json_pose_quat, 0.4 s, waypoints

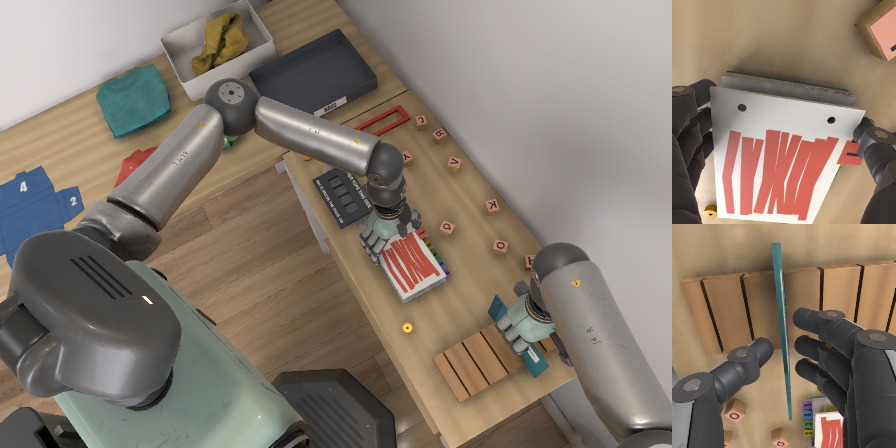R 512 -276 922, -4 0 -100, -94 34 4, 16, tips 0 -18 144, 23 16 147, 0 16 147, -23 16 146. L 531 68 842, 0 -1 -100, 97 -26 0, 105, tips 0 63 145, 23 -58 147, 0 -60 147, -23 -62 147. Base. Camera 191 -289 1892, 24 41 -88, 68 -72 -15
{"right": {"position": [0.512, -0.276, 0.922], "rotation": [0.014, 0.575, -0.818, -0.012], "gripper": 0.016, "thumb": [0.000, -0.018, 0.144], "index": [0.023, 0.016, 0.147], "middle": [0.000, 0.016, 0.147], "ring": [-0.023, 0.016, 0.146]}, "left": {"position": [0.531, 0.068, 0.842], "rotation": [0.004, 0.794, 0.608, -0.005], "gripper": 0.105, "thumb": [0.000, 0.063, 0.145], "index": [0.023, -0.058, 0.147], "middle": [0.000, -0.060, 0.147], "ring": [-0.023, -0.062, 0.147]}, "base": [0.000, 0.000, 0.000]}

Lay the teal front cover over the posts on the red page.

{"right": {"position": [0.513, -0.276, 0.917], "rotation": [0.013, 0.575, -0.818, -0.012], "gripper": 0.007, "thumb": [0.000, -0.015, 0.144], "index": [0.023, 0.011, 0.147], "middle": [0.000, 0.011, 0.147], "ring": [-0.023, 0.012, 0.146]}, "left": {"position": [0.531, 0.068, 0.829], "gripper": 0.090, "thumb": [0.000, 0.049, 0.147], "index": [0.023, -0.050, 0.147], "middle": [0.000, -0.051, 0.148], "ring": [-0.023, -0.056, 0.148]}}
